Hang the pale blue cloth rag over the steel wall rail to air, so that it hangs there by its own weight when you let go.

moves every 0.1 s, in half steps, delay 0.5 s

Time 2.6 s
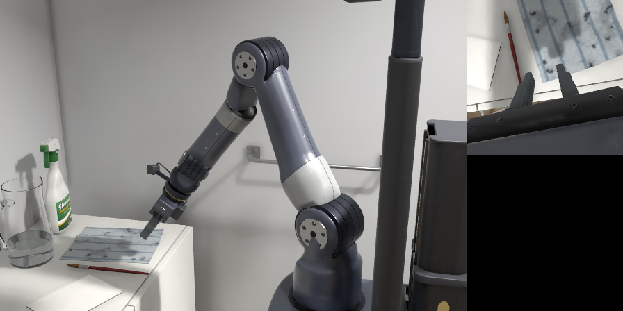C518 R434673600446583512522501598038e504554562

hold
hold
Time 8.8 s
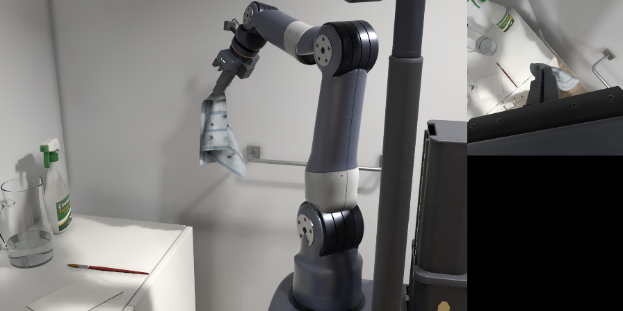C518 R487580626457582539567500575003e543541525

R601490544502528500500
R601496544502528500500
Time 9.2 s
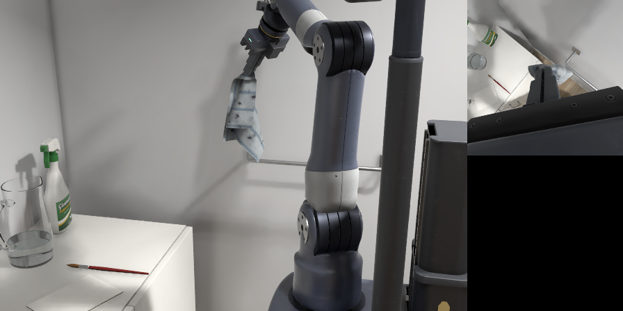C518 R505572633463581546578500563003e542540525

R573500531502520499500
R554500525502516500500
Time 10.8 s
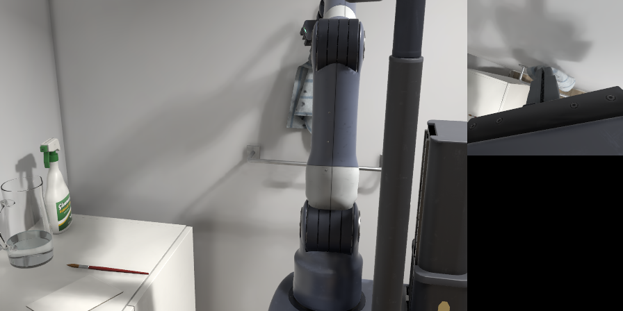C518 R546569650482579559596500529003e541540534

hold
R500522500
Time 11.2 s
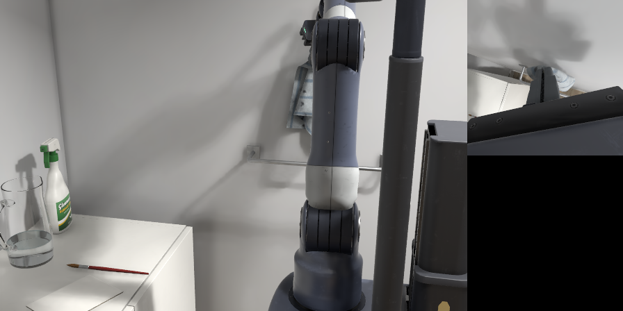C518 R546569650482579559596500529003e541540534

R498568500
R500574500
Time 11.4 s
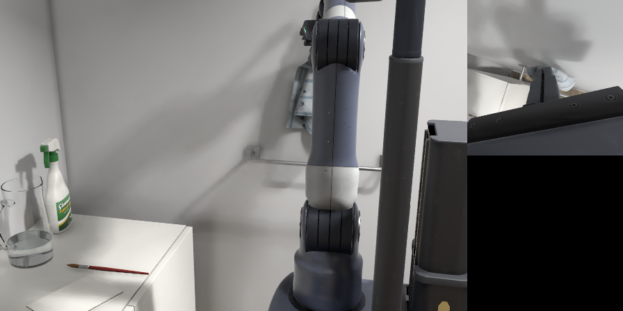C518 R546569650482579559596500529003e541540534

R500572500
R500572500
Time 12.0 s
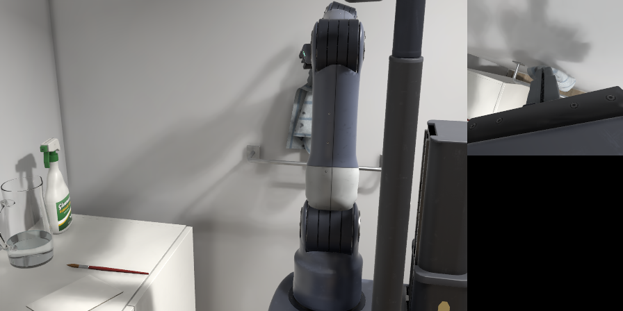C518 R546588651482579559596500529003e541540533

R487544450496500499500
R482520428496500499500
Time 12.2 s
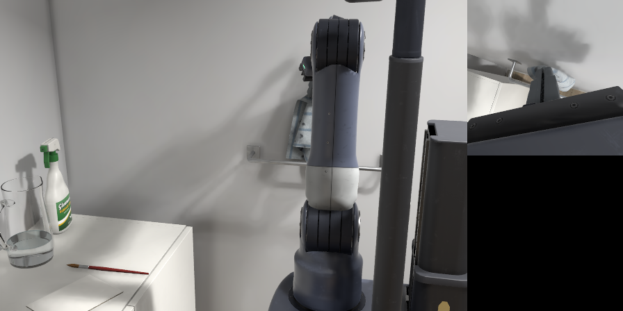C518 R546596651482579559596500529003e541540533

R478508417494500499500
R478514417494500499500
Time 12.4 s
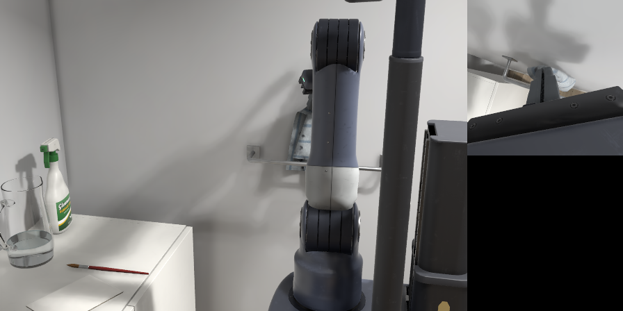C518 R546604650482579559596500529003e541540534

R479530421494500499500
R481546430492500498500
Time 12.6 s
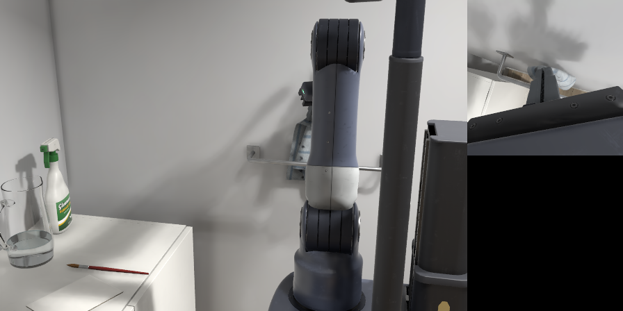C518 R545609648482579559596500529003e541540533

R483556439492500498500
R489568452492500498500
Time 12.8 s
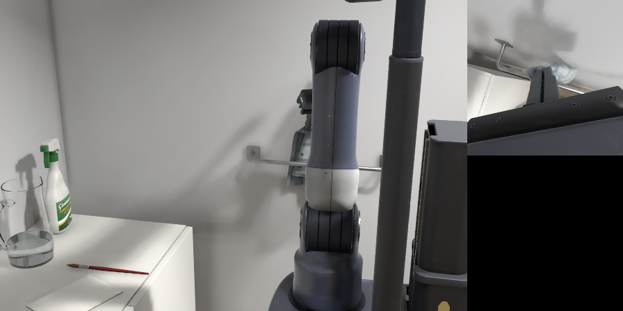C518 R543612638483580557596500529003e539541522

R492578465492500498500
R496584483490500498500
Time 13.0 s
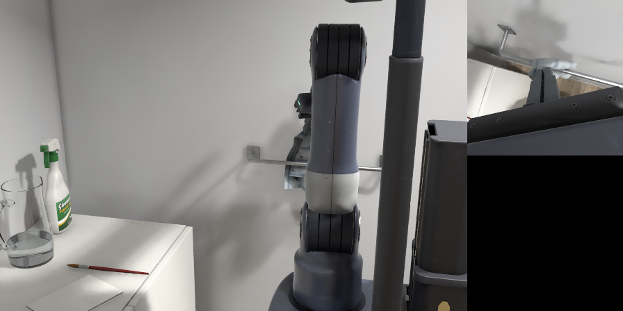C518 R540614629483581556596500529003e538542514

R499586498493500496500
R503582515495500497500
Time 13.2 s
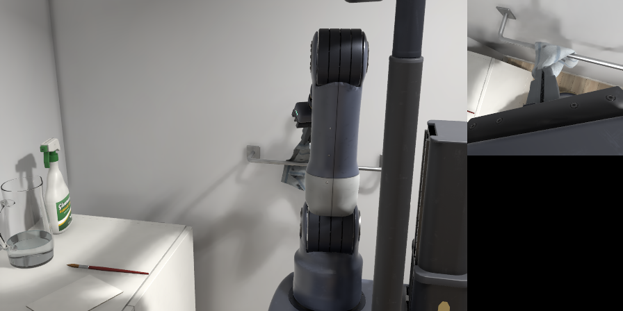C518 R538619621484583554596500529003e538543510

R508574527494502499500
R510556529494502499500
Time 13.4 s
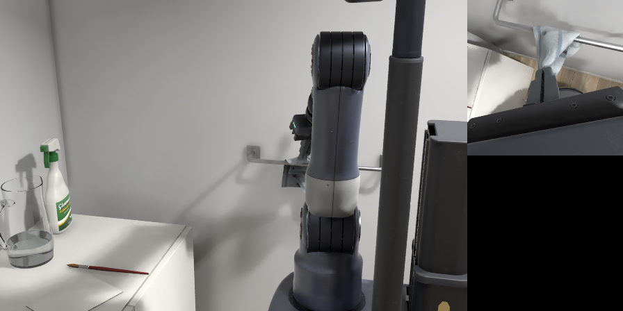C518 R537627616484584551596500529003e539543510

R505538522
R502518511
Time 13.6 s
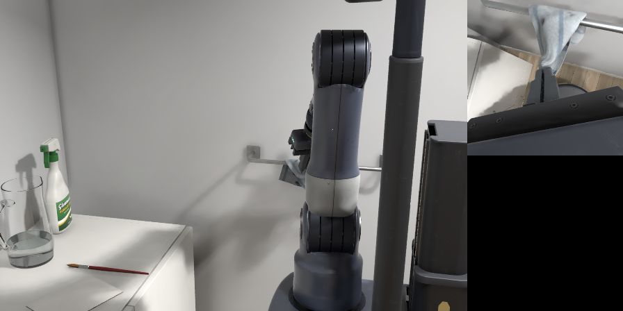C518 R537637615485586549596500529003e540541517

hold
hold
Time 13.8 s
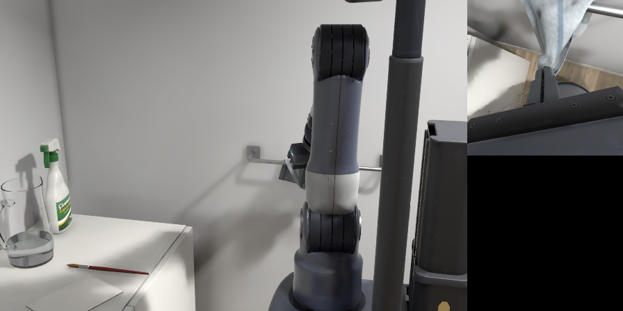C518 R537646617486587547596500529003e541540527

hold
hold
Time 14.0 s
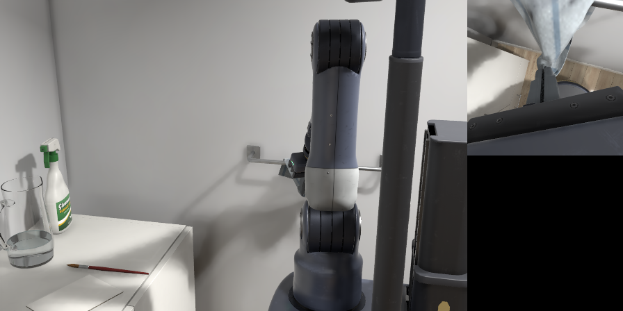C518 R538651620486588545596500529003e541540534

hold
hold
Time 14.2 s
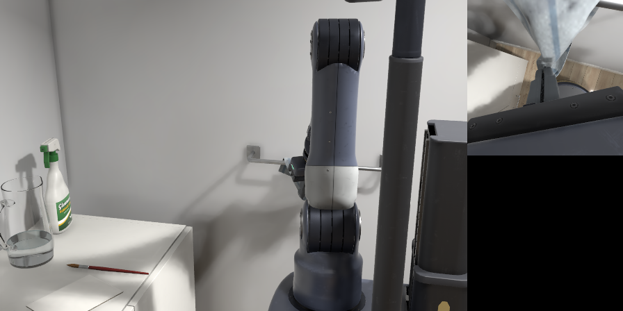C518 R538653621486588545596500529003e541540535

hold
hold
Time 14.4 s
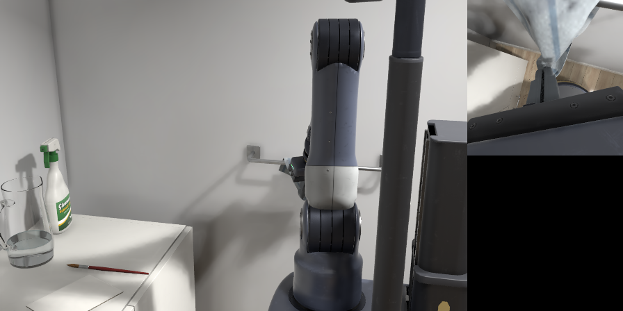C518 R538653621486588545596500529003e541540535

hold
hold
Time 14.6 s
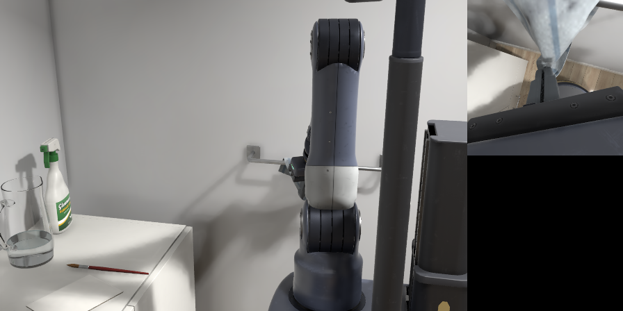C518 R538653621486588545596500529003e541540535

hold
hold
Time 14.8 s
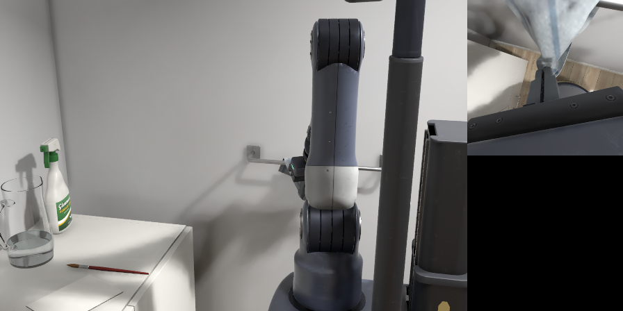C518 R538653621486588545596500529003e541540535

hold
hold
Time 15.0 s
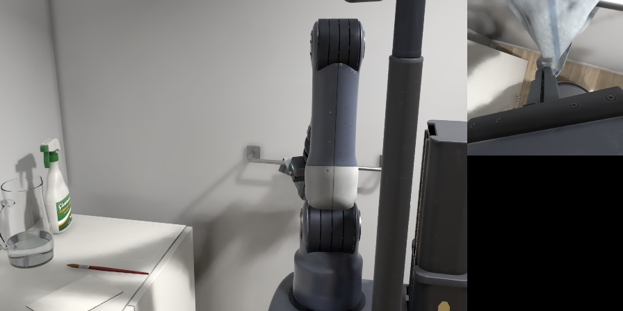C518 R538653621486588545596500529003e541540535

hold
hold
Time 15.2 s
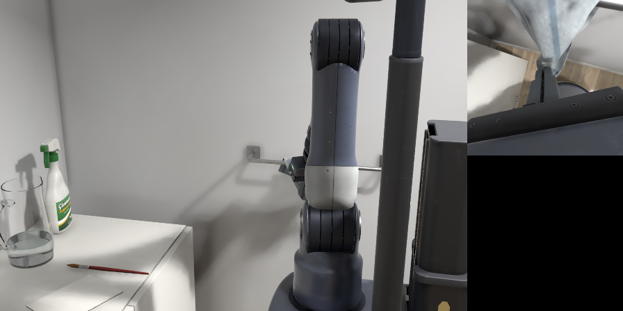C518 R538653621486588545596500529003e541540535

hold
R500500500500500500528
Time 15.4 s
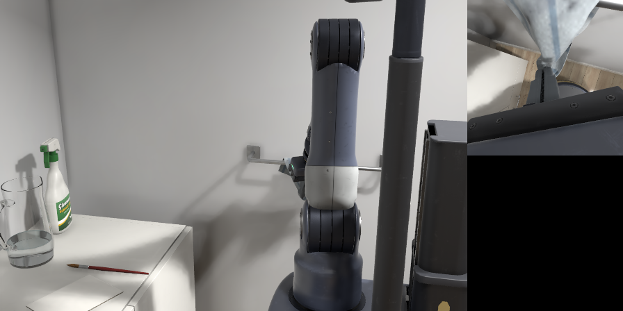C518 R538653621486588545596500529003e541540535

hold
hold
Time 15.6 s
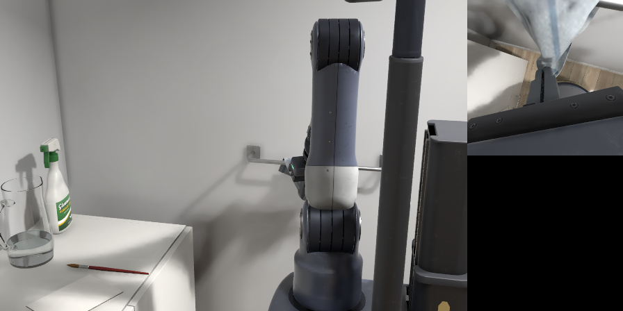C518 R538653621486588545596500529003e541540535

hold
hold
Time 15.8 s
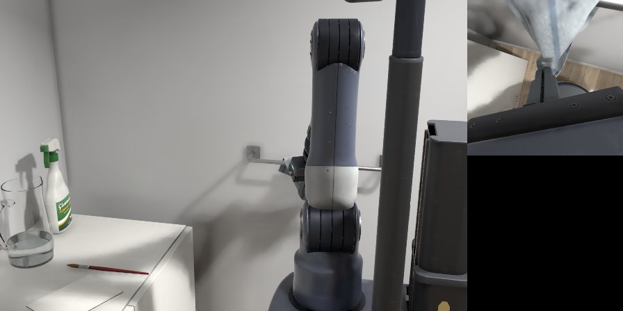C518 R538653621486588545596500529003e541540535

hold
R500496498500500500506
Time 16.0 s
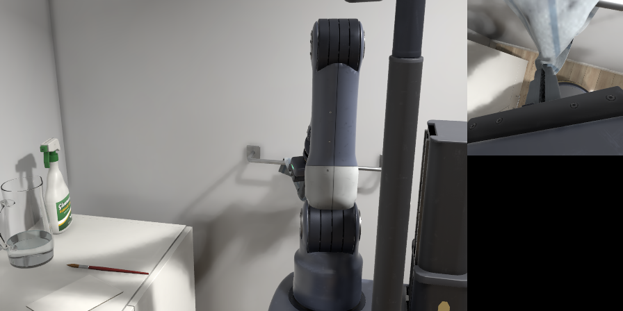C518 R538653621486588545596500529014e541540535

R498484489
R495466478500500500513
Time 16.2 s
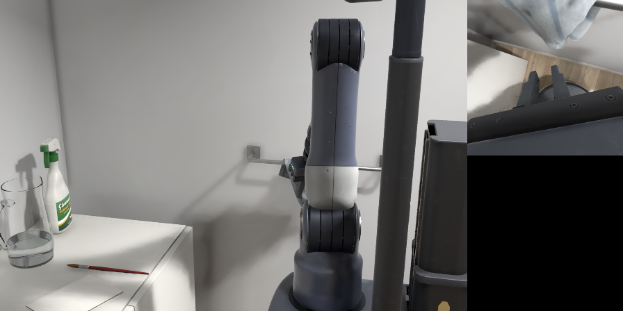C518 R538653621486588545596500529030e541540535

R490446471502498500500
R484430472504496501508
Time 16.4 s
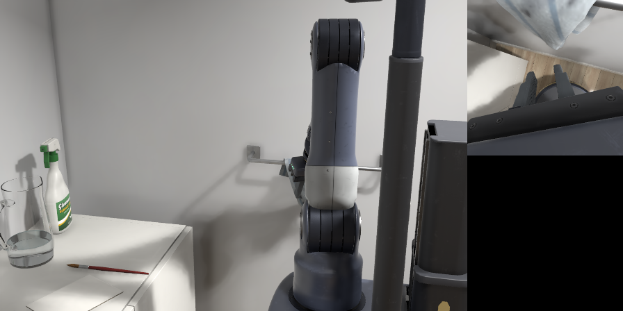C518 R538653621486588545596500529031e541540535

R478420480508494502500
R473414492509494504505
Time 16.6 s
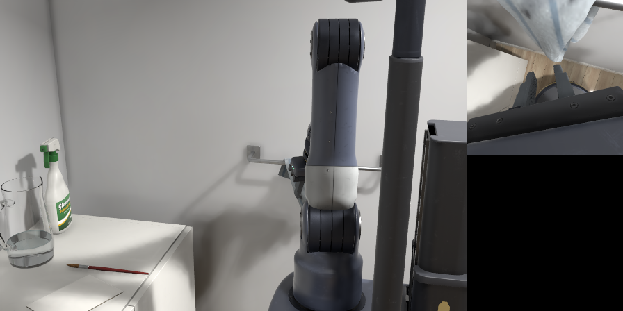C518 R538652620486588545596500529033e541540535

R474418498509494504500
R477426501509494504500
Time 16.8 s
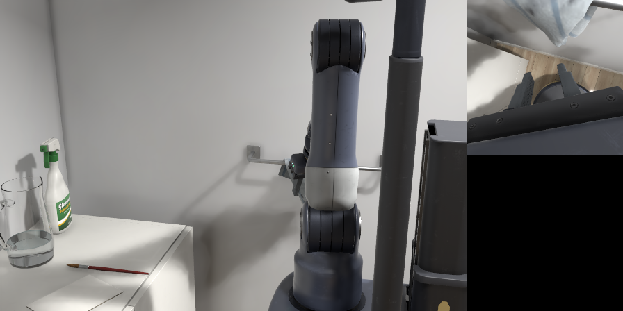C518 R538647617486588545596500529046e540541524

R481446502507494504500
R487466503504496501500
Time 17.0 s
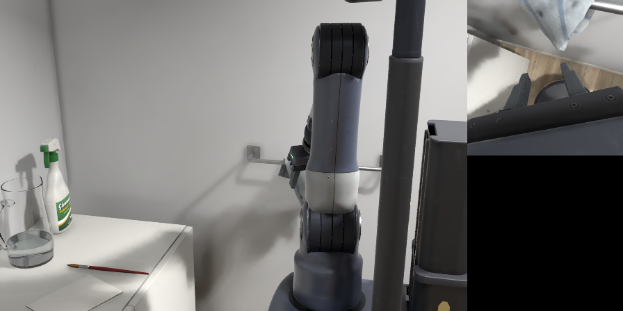C518 R536641615486587546595500530053e540541519

R493484503502498500500
R498496501502500500503
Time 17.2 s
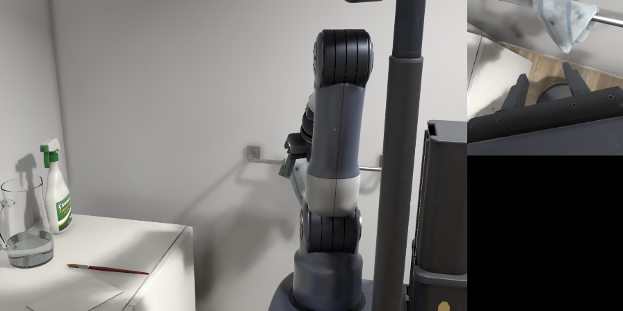C518 R533629614483585550595500532058e540544507

R500500500500500500500
hold
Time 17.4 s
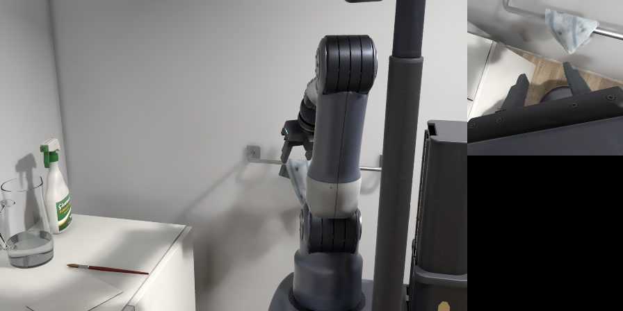C518 R531623614481583552594500534058e540544504

hold
hold
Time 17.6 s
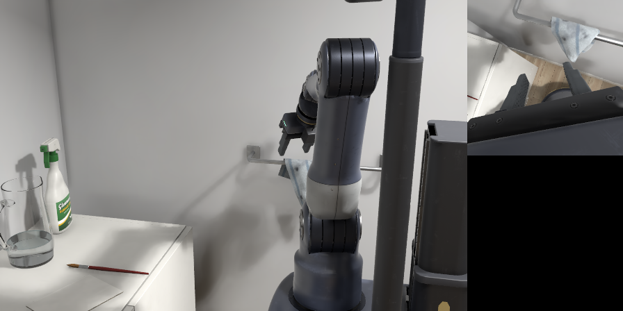C518 R529619614480582553593500536058e541545502

hold
hold
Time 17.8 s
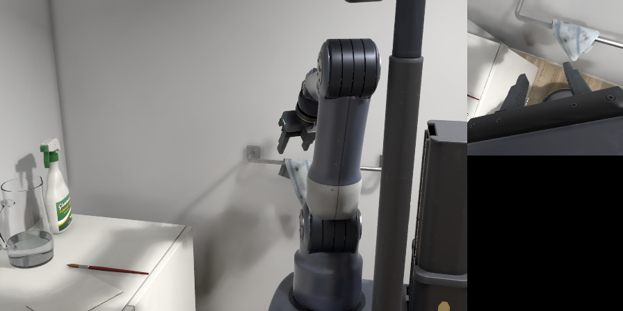C518 R529619614480582554593500536061e541545502

R500502502
R501502502
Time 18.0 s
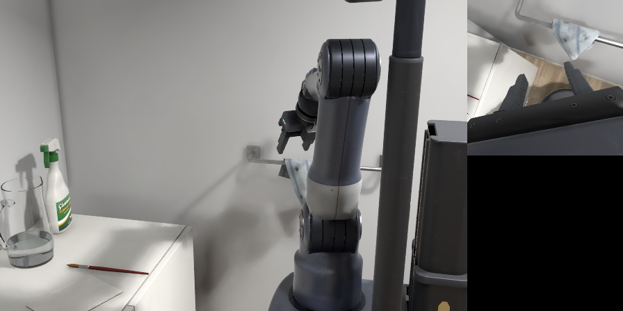C518 R529619614480582553593500536061e541545502

hold
hold
